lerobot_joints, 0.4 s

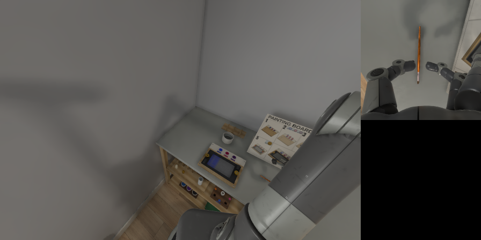R joints 38 27 -13 121 12 33 -41, 386 -357 62, 11 -4 -99, 81 -57 12, 22, tips 0 -24 158, 30 123 158, 0 21 160, -30 120 161. Torso joints 732. Base. Camera 23 166 807, 73 9 -68, 12 -99 0
{"j1.pos": 38.2, "j2.pos": 27.3, "j3.pos": -13.0, "j4.pos": 120.6, "j5.pos": 11.8, "j6.pos": 32.7, "j7.pos": -40.5, "grip.pos": 15, "thumb_x.pos": 0.0, "thumb_y.pos": -24.3, "thumb_z.pos": 158.1, "index_x.pos": 30.3, "index_y.pos": 122.7, "index_z.pos": 158.4, "middle_x.pos": 0.0, "middle_y.pos": 21.3, "middle_z.pos": 160.0, "ring_x.pos": -30.3, "ring_y.pos": 120.3, "ring_z.pos": 160.9, "t1.pos": 732.3, "forward.pos": 0.0, "left.pos": 0.0, "turn_left.pos": 0.0}

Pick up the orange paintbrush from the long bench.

{"j1.pos": 35.6, "j2.pos": 28.3, "j3.pos": -14.7, "j4.pos": 120.5, "j5.pos": 10.4, "j6.pos": 31.5, "j7.pos": -37.3, "grip.pos": 15, "thumb_x.pos": 0.0, "thumb_y.pos": -24.3, "thumb_z.pos": 157.9, "index_x.pos": 30.3, "index_y.pos": 124.8, "index_z.pos": 156.9, "middle_x.pos": 0.0, "middle_y.pos": 21.7, "middle_z.pos": 160.5, "ring_x.pos": -30.3, "ring_y.pos": 125.3, "ring_z.pos": 156.5, "t1.pos": 732.5, "forward.pos": 0.0, "left.pos": 0.0, "turn_left.pos": 0.0}
